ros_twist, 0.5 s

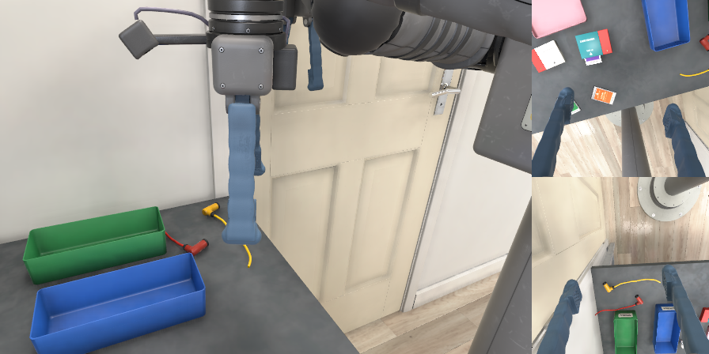R 273 -453 1121, 0 0 -100, -4 100 0, 113. L 553 -125 1082, 0 0 -100, -51 -86 0, 124. Camera 703 175 1272, -44 -77 -45, -87 49 2

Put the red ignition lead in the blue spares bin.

right_twist: {linear: {x: 0.160, y: 0.024, z: -0.101}, angular: {x: 0.05, y: -0.11, z: 1.22}}
right_gripper: {position: 0.064}
left_twist: {linear: {x: 0.001, y: 0.040, z: 0.000}, angular: {x: 0.00, y: 0.00, z: 0.00}}
left_gripper: {position: 0.124}
